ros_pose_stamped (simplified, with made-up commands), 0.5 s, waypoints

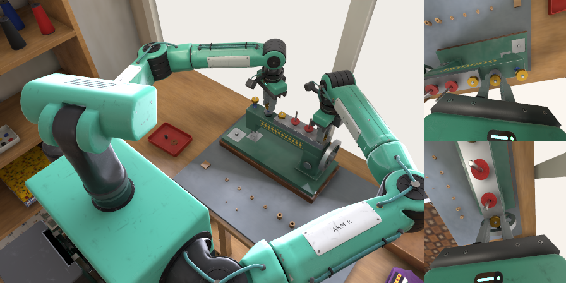R 684 -132 256, 0 -1 -100, 100 -5 0, 23. L 681 78 266, 0 0 -100, 35 94 0, 23. Base. Camera -33 -382 1068, 44 47 -76, 68 -73 -6
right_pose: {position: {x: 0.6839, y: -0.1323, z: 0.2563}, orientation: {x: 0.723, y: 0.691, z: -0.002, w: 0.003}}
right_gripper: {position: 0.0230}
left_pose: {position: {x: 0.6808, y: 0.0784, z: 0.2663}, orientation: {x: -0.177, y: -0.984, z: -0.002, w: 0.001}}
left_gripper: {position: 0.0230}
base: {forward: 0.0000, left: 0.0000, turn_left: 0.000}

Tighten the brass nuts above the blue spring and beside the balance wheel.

right_pose: {position: {x: 0.6839, y: -0.1322, z: 0.2563}, orientation: {x: 0.980, y: 0.199, z: -0.002, w: 0.001}}
right_gripper: {position: 0.0001}
left_pose: {position: {x: 0.6814, y: 0.0776, z: 0.2664}, orientation: {x: -0.676, y: -0.737, z: 0.004, w: 0.001}}
left_gripper: {position: 0.0000}
